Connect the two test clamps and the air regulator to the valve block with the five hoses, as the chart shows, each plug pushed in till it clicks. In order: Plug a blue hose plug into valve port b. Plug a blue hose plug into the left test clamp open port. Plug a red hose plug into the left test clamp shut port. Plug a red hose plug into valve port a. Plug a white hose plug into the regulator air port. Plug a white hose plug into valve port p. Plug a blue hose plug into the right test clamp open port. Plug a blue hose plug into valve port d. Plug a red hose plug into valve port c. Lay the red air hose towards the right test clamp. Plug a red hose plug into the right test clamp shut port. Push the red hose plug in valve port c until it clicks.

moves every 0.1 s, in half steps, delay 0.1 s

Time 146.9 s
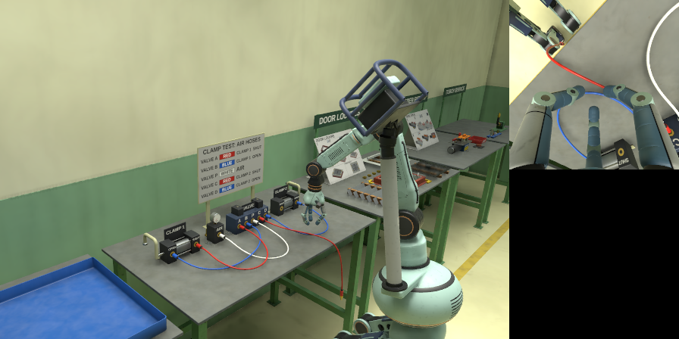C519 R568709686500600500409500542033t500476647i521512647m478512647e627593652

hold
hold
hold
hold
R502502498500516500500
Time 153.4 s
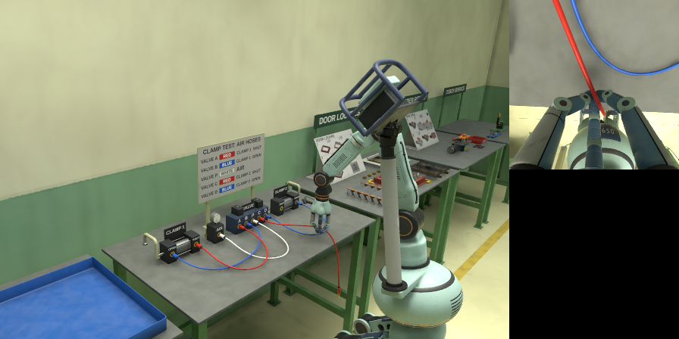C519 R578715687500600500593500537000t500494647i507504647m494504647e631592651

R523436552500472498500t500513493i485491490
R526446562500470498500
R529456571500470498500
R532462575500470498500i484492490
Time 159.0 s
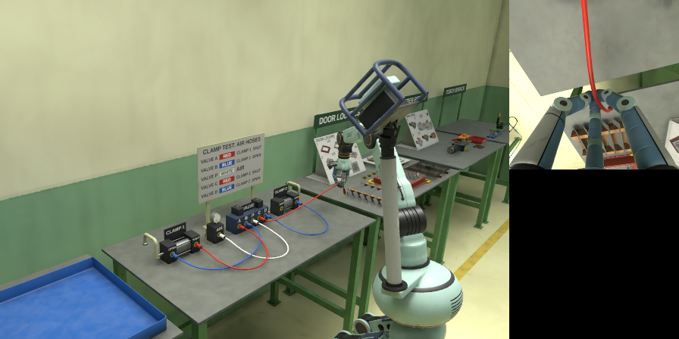C519 R617698773500600500499500600000t500494647i507503647m496504647e631611691

R492514487500492500500
R480530473500482500500
R473538464500476500500
R469544459500472500500
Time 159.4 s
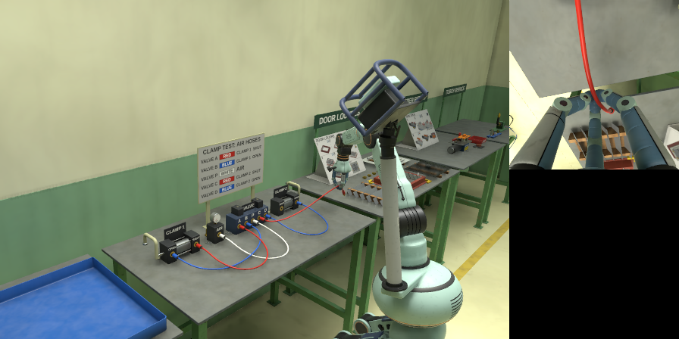C519 R614703770500600500490500599000t500494647i507503647m496504647e629609689

R467548459500472500500
R467548459500472500500
R469548459500472500500
R471550462500474500500
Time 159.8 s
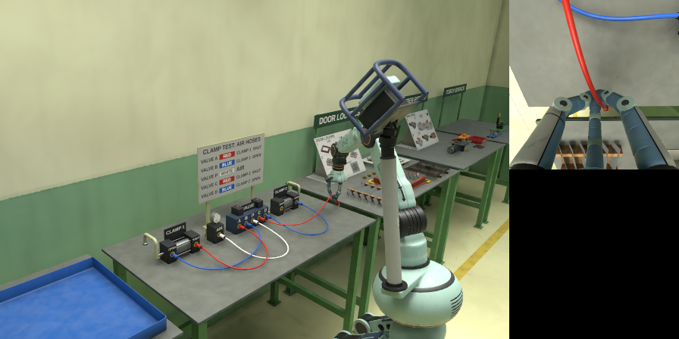C519 R607713760500600500468500595000t500494647i507503647m496504647e626608686

R474558466500476502500
R481560475500480502500
R488554484500486500500
R493542489500492500500i484492490m514490490
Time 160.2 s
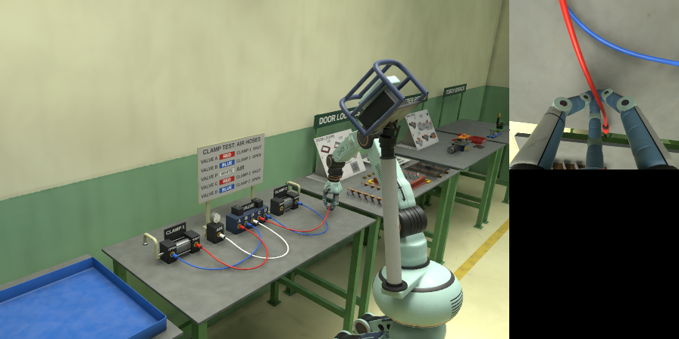C519 R602726754500600500453500588000t500494647i507503647m496504647e623611688

R497522495500496500500t500503496i493497494m505495494
R498506498t500486500i509507499m489505499
Rt500477500i520513499m478511499
Rt500475500i520514501m478512501
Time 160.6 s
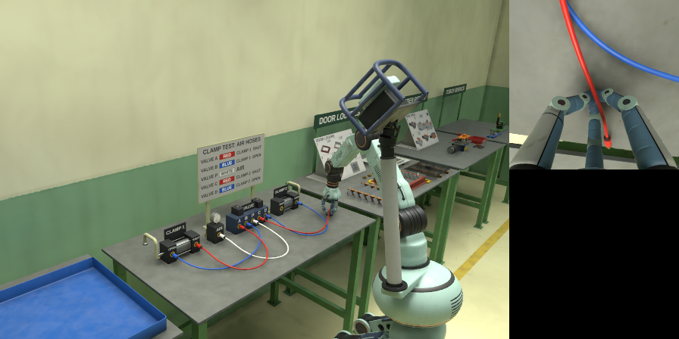C519 R601730753500600500450500587006t500488646i510505645m492505645e622612689

Rt500481500i515509501
Rt500488499
Rt500497500m497502500
Rt500507500i496498500m504497500
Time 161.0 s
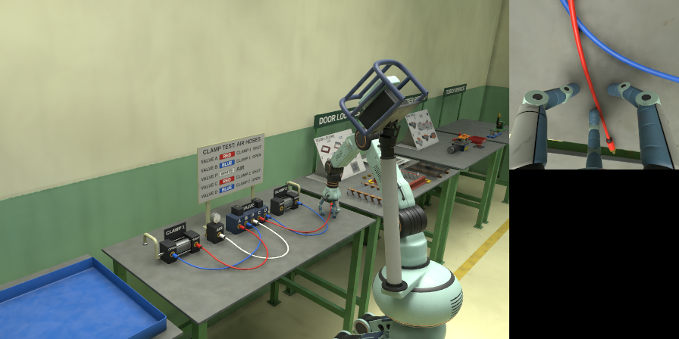C519 R601730753500600500451500587050t500464646i528516647m472516647e622612689

Rt500511500m504497500
Rt500507500m504497500
Rt500505500i496497500m504498500
Rt500502500i496497499m505498499
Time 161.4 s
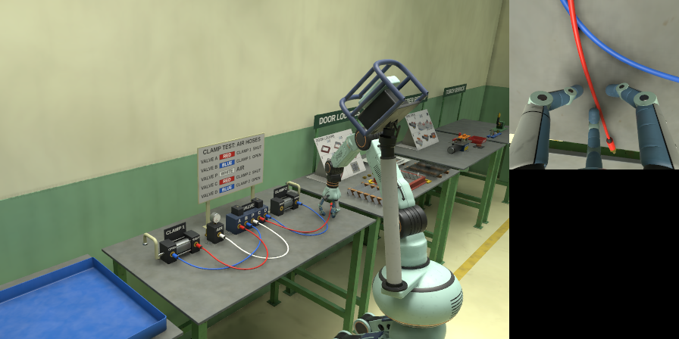C519 R601730753500600500451500587038t500474646i524514647m476513647e622612689

Ri498499500m503499500
Rt500504499i495497498m505497498
Rt500501500i500500501m500500501
Rm499500500
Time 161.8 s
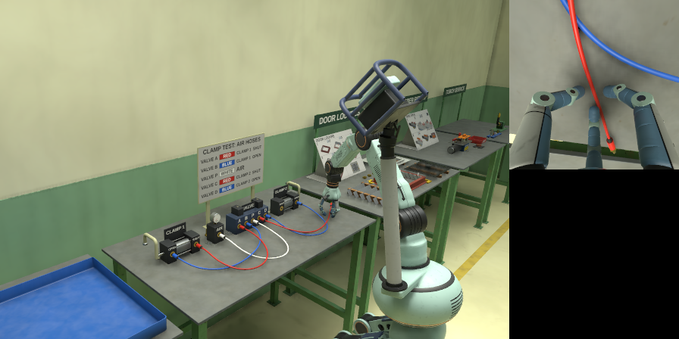C519 R601730753500600500451500587029t500477646i520511646m480511646e622612689

Rt500498501i502501501
hold
R501500504
R505500521500506500500
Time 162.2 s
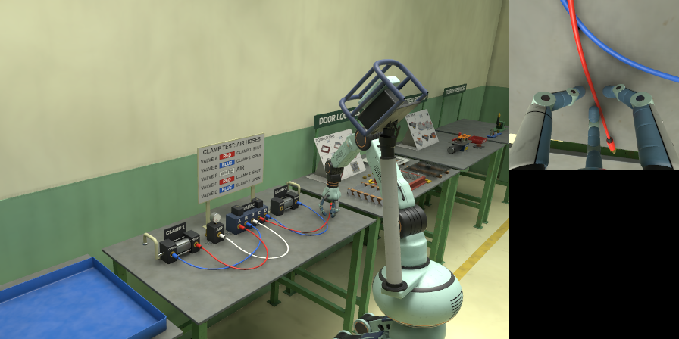C519 R602730753500600500451500587032t500476647i521512647m479512646e622612689

R511500538500512500500
R515502553500516500500
R516500563500516500500
R515500565500514500500
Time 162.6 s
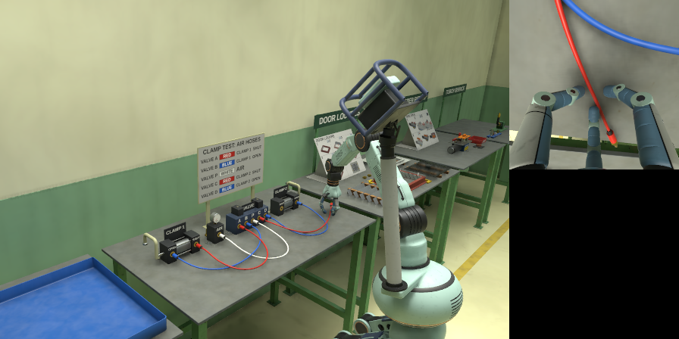C519 R604730762500600500459500591033t500476647i521512647m479512646e623617695

R518500563500516500500
R516500557500516500500
R512500546502514500500
R506500527502508500500
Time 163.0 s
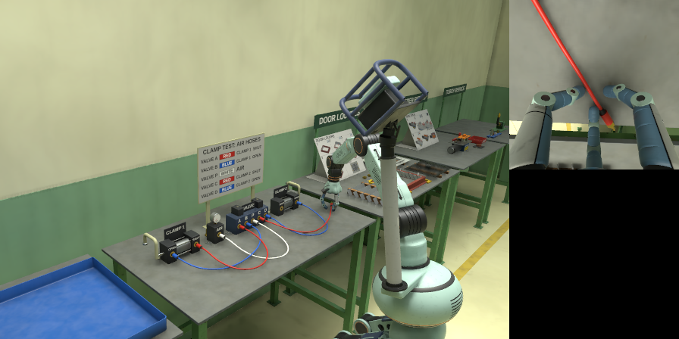C519 R607730775500600499470501595033t500476647i521512647m479512646e625624703

hold
hold
hold
hold
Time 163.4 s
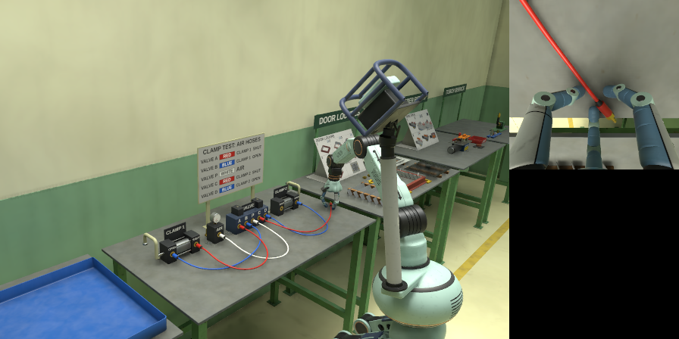C519 R608730777500600500472500596033t500476647i521512647m479512646e625625703

hold
R498500502
hold
hold
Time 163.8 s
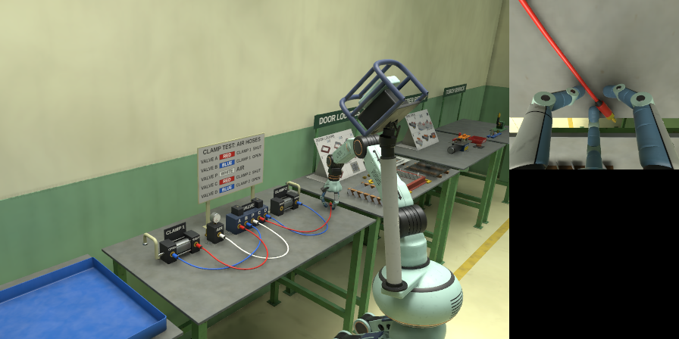C519 R607730778500600500472500596033t500476647i521512647m479512646e625625703

hold
hold
R508498503500486500500
R515496508500474500500
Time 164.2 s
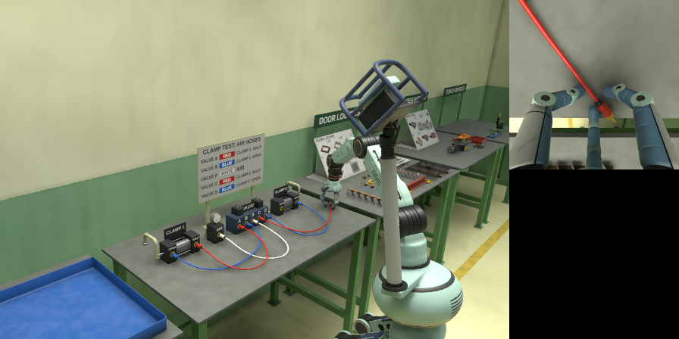C519 R608730778500600500468500595033t500476647i521512647m479512646e625625703

R511498508500480500500
Rt500506500i495498500m504498501
R500502500
R500504500t500506500i495497500m504498500
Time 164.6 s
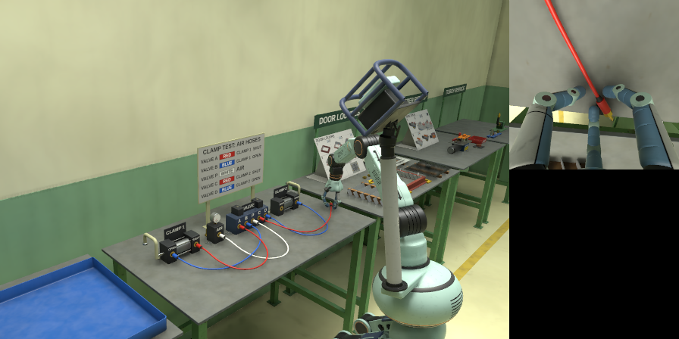C519 R609730779500600500460500591026t500480647i518511647m481511647e626625704

R500504500t500506500i495497500m506497500
R500502500t500506500i495497500
R500504500t500506500i495497500m505497500
Rt500506500i497498500m505497500
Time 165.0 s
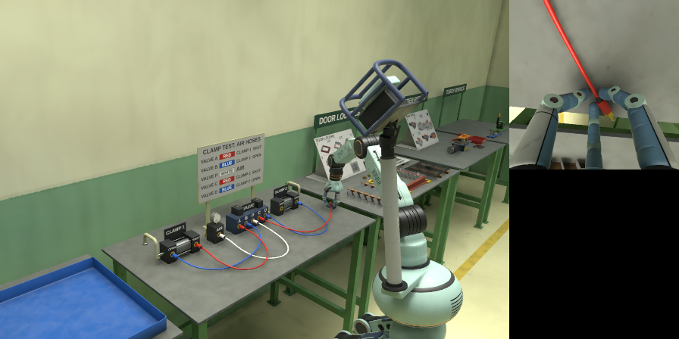C519 R609730779500600500460500591015t500487647i514508647m485508647e626626704

R500506498t500506499i500500499m501500499
Rt500506499
R500508498t500506499
Rt500505500
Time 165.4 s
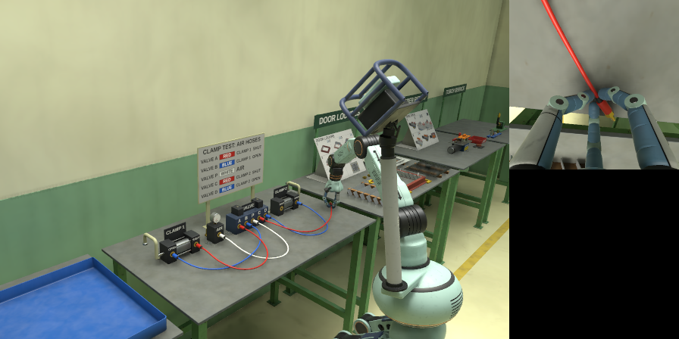C519 R610730779500600500460500591011t500493647i514509647m486508647e626625704

Rt500505500
Rt500505500i500499500
Rt500501499i499498499
Rt500510494i488491493m512493493
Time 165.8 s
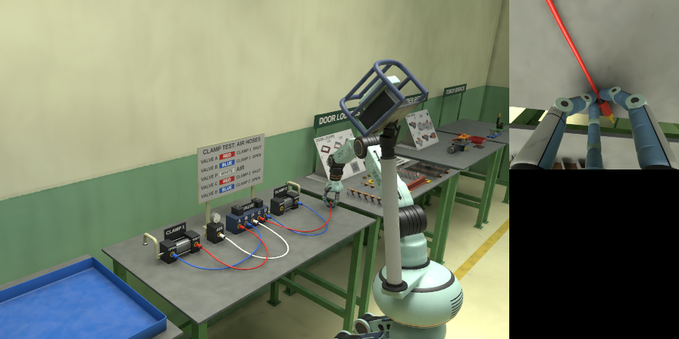C519 R610730778500600500460500591009t500496647i514510647m486508646e626625704

Rt500518488i477485485m523487486
R500502502t500523484i472482479m527485480
R500488502500496500500t500522485m523488483
R498470500500492500500i474483481
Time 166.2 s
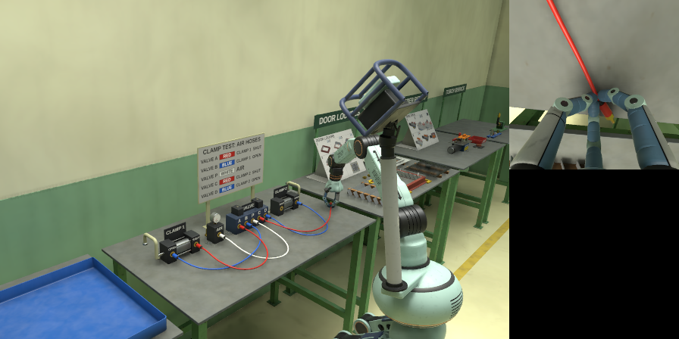C519 R609729779500600500458500591001t500497646i511508645m493504643e626625704

R486452488502484500500
R471440474502476500500
R453442457502472500500
R437454445502472500500t500520487i477485484m519490487
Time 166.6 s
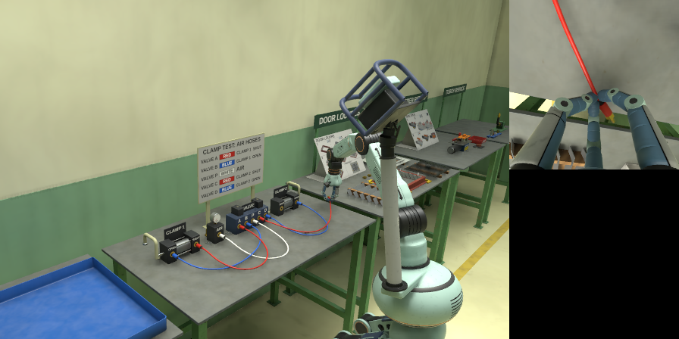C519 R603718773500600502444498583000t500497646i511508645m493503643e624618696

R428470438500472500500t500514492i484489490m512494493
R426486435500472500500t500510495i489491494m507497497
R426496433502472500500t500510494
R426498433502472500500t500511493i487491492m509496495
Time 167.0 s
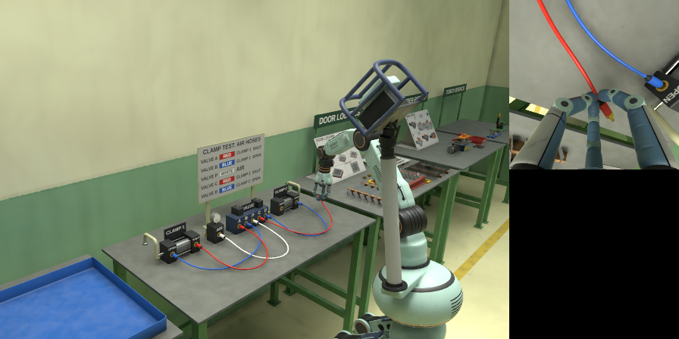C519 R587714759500600503428497569002t500497647i512509646m492504644e620611686

R424498433500472502500t500512493
R424500433500472502500t500513492i485489491m511494493
R424504433500472500500t500515491i483488489m513493492
R426510435502472500500
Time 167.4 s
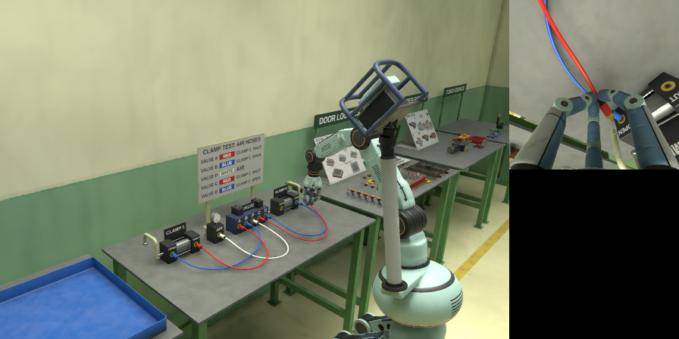C519 R571714744499600504414497551002t500497646i511509646m492504644e615608679

R429520444502472502500
R433528458500472502500i483488489m513493492
R447530487500472502500t500516490i481487488m515493491
R464526511500474502500t500517489i480486486m516492489
